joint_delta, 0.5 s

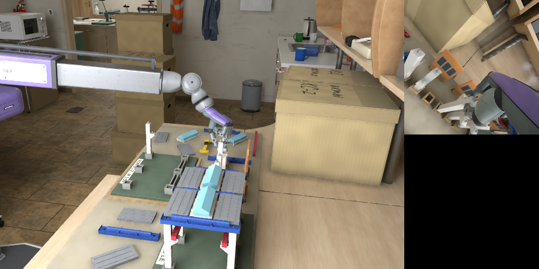R joints -20 85 307 -24 -53 17, 903 253 178, 3 -24 -97, 99 13 0, 0, tips 15 36 121, 16 62 122, 7 32 72, -8 28 65, -17 31 57. Torso joints 695. Base. Camera 1170 -822 673, -27 88 -38, 95 30 2

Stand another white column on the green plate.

R468520407487468526500t502514494i502486496m500501497r500500497l501500501 B500500500
